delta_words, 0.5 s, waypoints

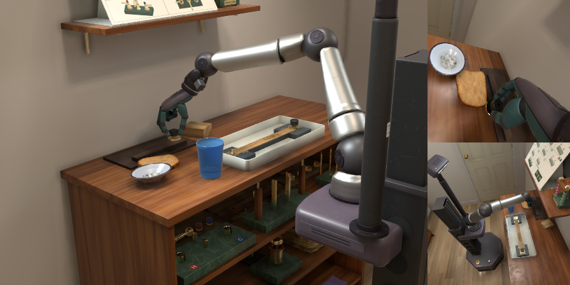R -140 553 1644, 1 100 1, -100 1 -7, 22, tips 15 29 124, 24 66 125, 6 65 125, -10 43 56, -22 42 51. Base. Camera 642, -1 34 94, 100 3 0

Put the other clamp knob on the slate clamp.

R right 90 near 20 tipnear 1 ccw 46 close 14t501515495i499492498m500494497r500499500l501499501 B500500500
